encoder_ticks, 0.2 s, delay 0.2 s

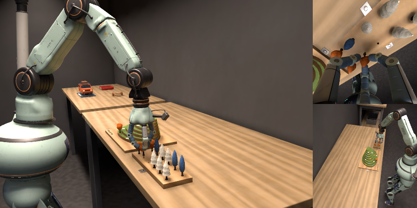R joints 45 34 107 7 36 108, 331 -348 52, 0 0 -100, -93 -36 0, 22, tips 0 -19 146, 16 9 145, -17 10 145. Torso joints 305. Base. Camera 0 -1280 397, 38 91 -19, 92 -39 -4
2564,2433,3265,2125,2452,3281,22,0,-19,146,16,9,145,-17,10,145,305,0,0,2048

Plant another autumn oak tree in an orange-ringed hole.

2514,2321,3302,2111,2518,3303,8,0,-12,142,6,3,140,-6,4,140,305,0,0,2048
